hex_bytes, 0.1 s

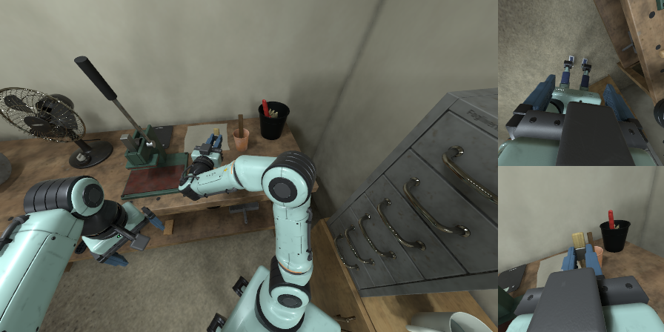R -125 423 489, 18 1 98, 98 0 -18, 20. L -276 451 124, 0 100 0, 59 0 81, 94. Camera 684, 0 77 64, 100 0 0

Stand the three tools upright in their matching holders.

7F4805802800800800FFF800800800800800800000
